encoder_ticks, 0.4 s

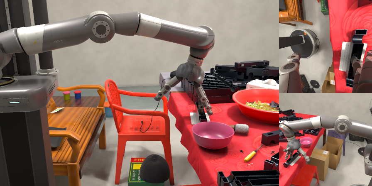R joints -95 73 5 32 -35 112 -19, -47 682 62, -7 -29 -95, 17 94 -30, 152, tips 0 -93 176, 30 125 157, 0 93 177, -30 125 157. Torso joints 674. Camera 1187 446 514, -95 5 -31, 6 100 -2
965,2875,2101,2416,1653,3319,1836,152,0,-93,176,30,125,157,0,93,177,-30,125,157,674

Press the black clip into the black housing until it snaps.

970,2868,2104,2464,1652,3280,1820,140,0,-93,176,30,125,157,0,71,185,-30,125,157,673
